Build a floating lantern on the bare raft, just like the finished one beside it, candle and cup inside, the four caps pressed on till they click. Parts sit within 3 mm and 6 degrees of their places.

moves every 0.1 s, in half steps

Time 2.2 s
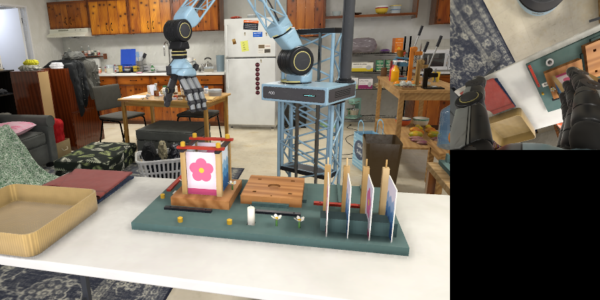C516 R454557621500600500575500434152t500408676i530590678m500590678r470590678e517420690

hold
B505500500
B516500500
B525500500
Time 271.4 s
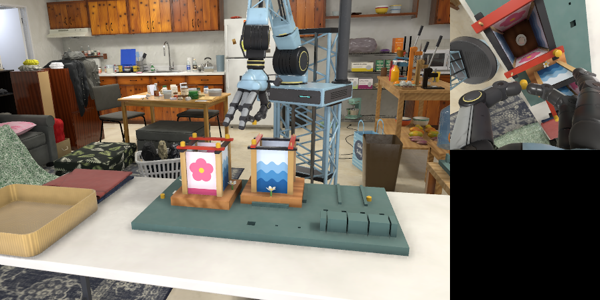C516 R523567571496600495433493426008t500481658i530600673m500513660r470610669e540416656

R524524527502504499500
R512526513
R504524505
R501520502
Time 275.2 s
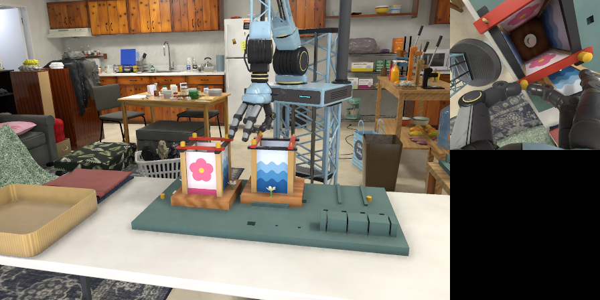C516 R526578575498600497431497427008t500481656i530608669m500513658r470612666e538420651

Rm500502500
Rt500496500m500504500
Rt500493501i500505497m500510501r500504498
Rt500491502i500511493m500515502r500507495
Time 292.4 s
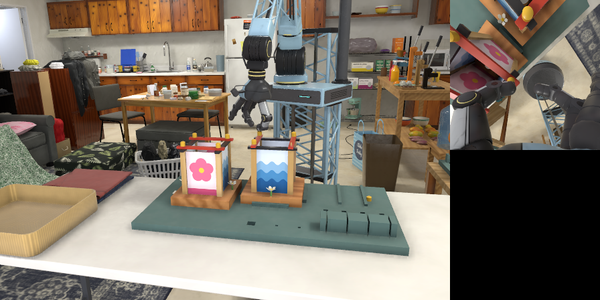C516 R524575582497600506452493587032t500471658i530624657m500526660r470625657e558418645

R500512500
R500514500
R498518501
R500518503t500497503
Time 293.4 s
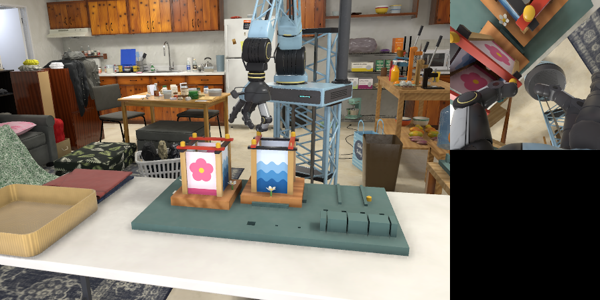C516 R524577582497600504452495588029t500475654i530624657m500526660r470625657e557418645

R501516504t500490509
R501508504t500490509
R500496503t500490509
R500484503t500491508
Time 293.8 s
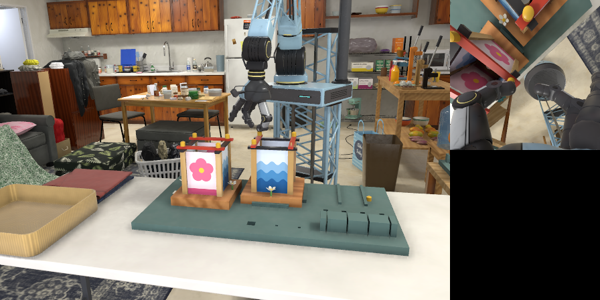C516 R524576582497600504452495588032t500471658i530624657m500526660r470625657e558418646

R501474502
R500474500t500498501e502490516
R500482500t500505495
R497492500t500507494
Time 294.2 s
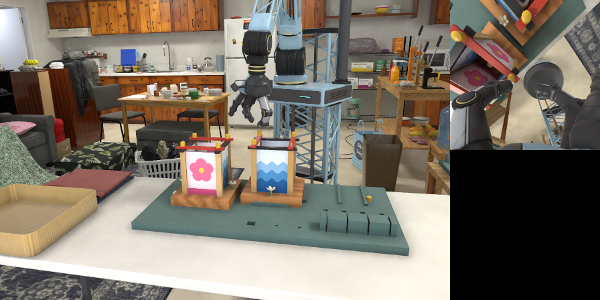C516 R524570582497600506452493588038t500465663i530624657m500526660r470625657e558416649

R500496500
hold
hold
R500496500
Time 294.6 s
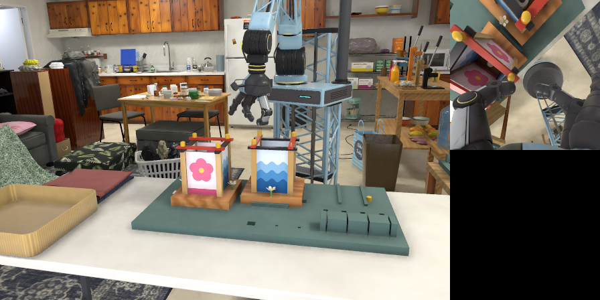C516 R524570582497600506452493587033t500471658i530624657m500526660r470625657e559416649

R502492499m500499500
R505492496t500499499m500499500
R511496495500496500500t500502499i500498502m500495499r500498501
R529500486500492500500t500501500i500501500m500499501r500499500
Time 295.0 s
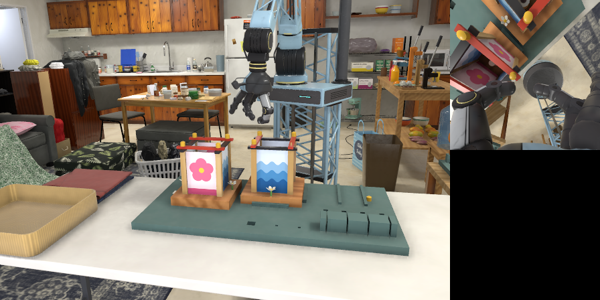C516 R524569582497600506452493587032t500471658i530624657m500526660r470625657e559415649

R548502478500488500500t500502500i500501500m500498500
R568504468500482500500t500505498i500495504m500494497r500497503
R582508463500478500500t500501500i500499500m500501500r500501499
R590510460500476500500i500502498m500502501
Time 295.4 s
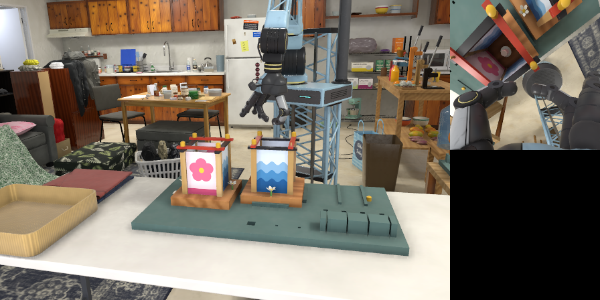C516 R536569576496600506442493581024t500474657i530621660m500521658r470623658e564416647

R590510457500476500500t500499501i500505496
R592512456499476498500r500502499
R593512458499476498500i500504496r500501500
R590510457500476500500i500502498
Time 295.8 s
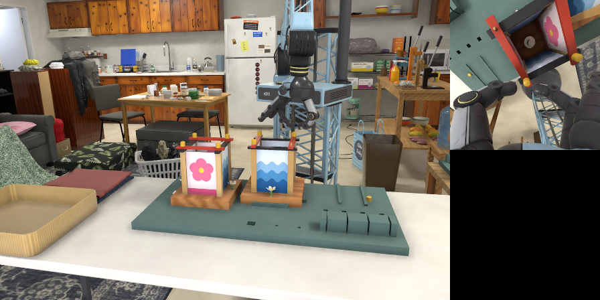C516 R559572565495600505427493568028t500473658i530623658m500524660r470626656e571419641

R590510457500476500500
R592512456499476498500e525518472
R591516459499476498500e525522470
R590524457499476498500e529528465
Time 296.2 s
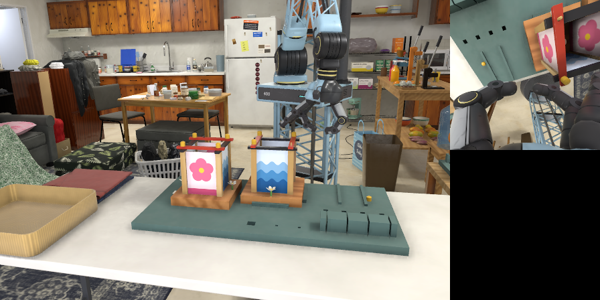C516 R578575555494600504415493553028t500473658i530625657m500524660r470625657e578424634

R593536458499476498500e534536458
R590554457497476500500e537546449
R588570458497476500500
R584584459499478498500
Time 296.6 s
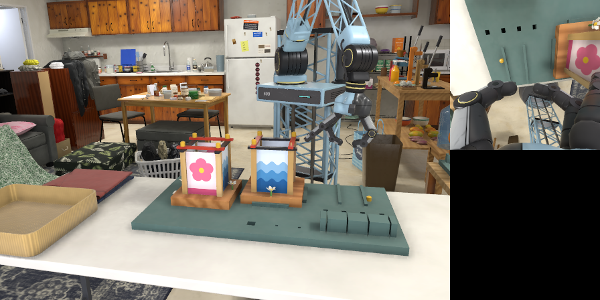C516 R596584547494600503408493538028t500473658i530625657m500524660r470625657e586434623

R575594463499480498500
R559598472497484500500
R543596481497488500500
R525584490
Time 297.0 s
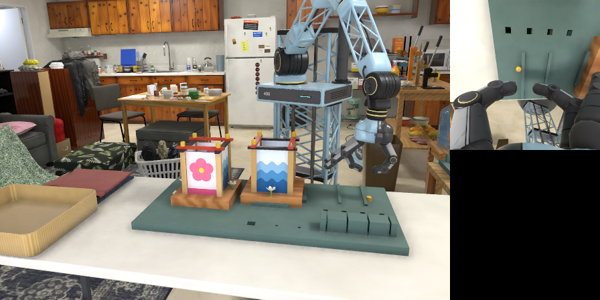C516 R612607539493600503403493524028t500473658i530625657m500524660r470625657e595451610

R509570496497498500500
R500546500
R498524501
R497508500499500498500
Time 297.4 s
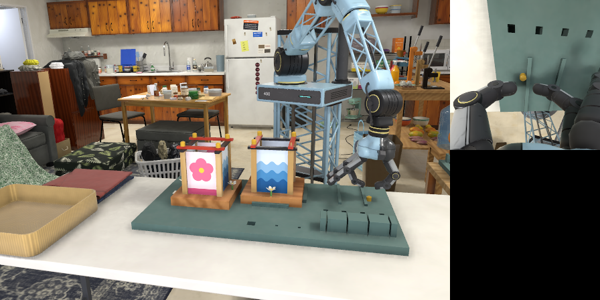C516 R614618538493600502403493523028t500473658i530625657m500524660r470625657e598458606

hold
R498500501
hold
hold
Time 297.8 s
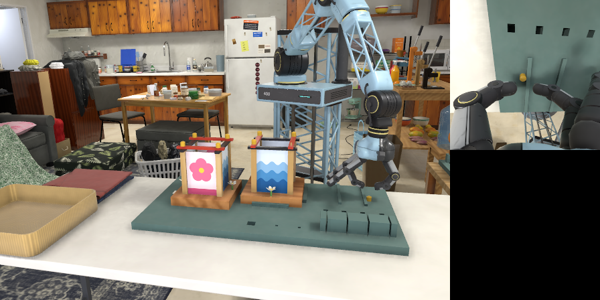C516 R614618538494600501403494523028t500473658i530625657m500524660r470625657e597458605

hold
R500506500
R500514500
R500526500e499518488
R500532503t500501500m500499500e499522486
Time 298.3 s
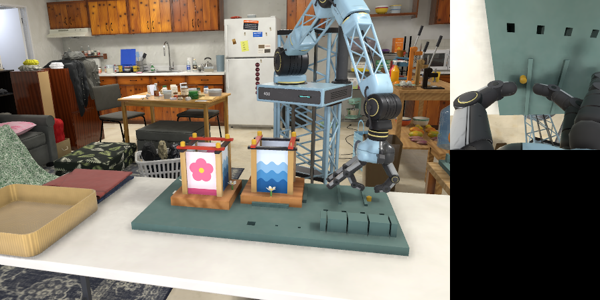C516 R614621538494600502403494523028t500473658i530625657m500524660r470625657e597460604

R500528503e502520489
R501522502e504516492
R500512500e502510496
R497506500e500504497
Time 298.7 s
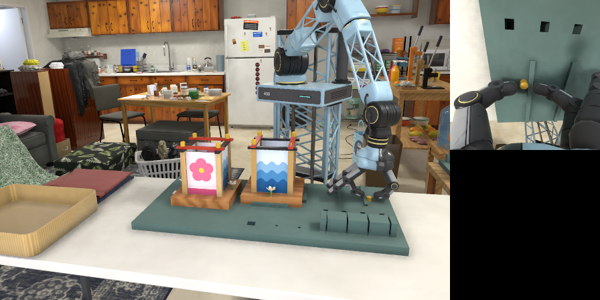C516 R614626538494600502403493523026t500474658i530625657m500524660r470625657e598464602

Re502502499
R500500500t500503500m500497500
Rt500505500m500495500
Rm500495500
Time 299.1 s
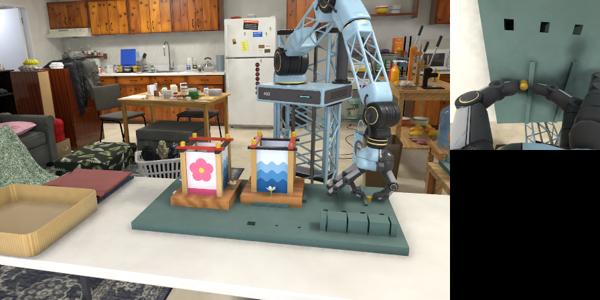C516 R614627538494600501403494523022t500476658i530625657m500521660r470625657e598464602

Rt500504500m500495500
Rt500503500m500495500
Rt500503500m500495500
Rt500504500m500495500
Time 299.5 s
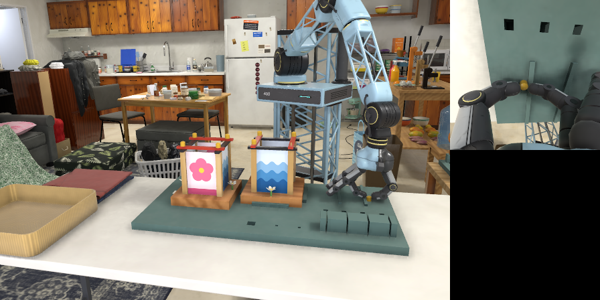C516 R614627538494600501403494523013t500480658i530625657m500516660r470625657e598464602

Rt500504500m500495500
Rt500500499m500499499
Rt500501498i500497503m500496497r500498502
Rt500502498i500493506m500495497r500494505
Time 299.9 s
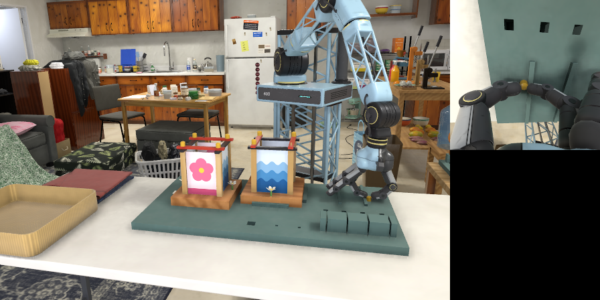C516 R614627538494600501403494523009t500481658i530624658m500513659r470624658e598464602

Rt500503498m500495498r500491507
R500496500t500503499i500492506r500492507
R500490500i500492506r500492506
R500482500i500492506r500492506
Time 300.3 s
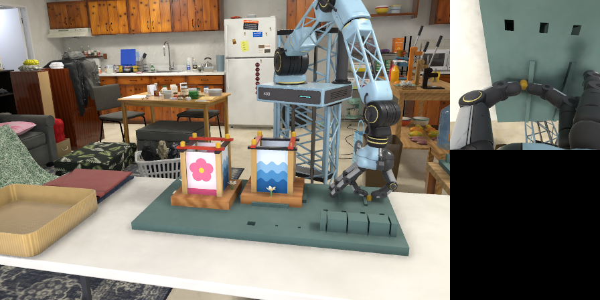C516 R614625538494600502403494523009t500481658i530614666m500513660r470613666e598463602

R498474501i500492505
R498474501i500493504r500495503
R501482502
R500492500501500502500i500494503r500497501
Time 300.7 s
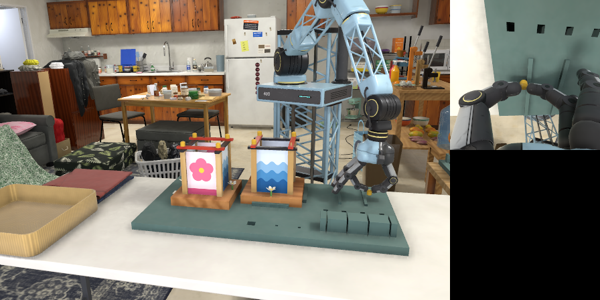C516 R614621538494600501403494523008t500481658i530606671m500513660r470607670e597460604

R500496500i500494503r500496502
Rr500495502
Rr500495503
hold
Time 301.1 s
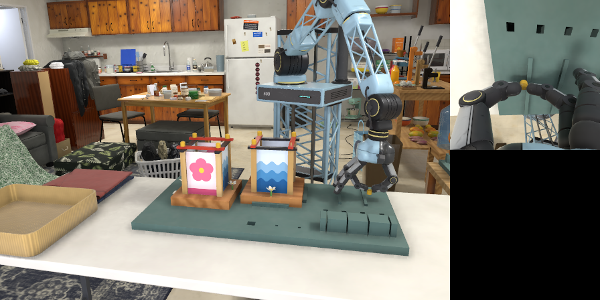C516 R614620538493600502403493523008t500481658i530601673m500513660r470602673e598460605

R500492500
R500474500
R497454500
R493438500e479460522
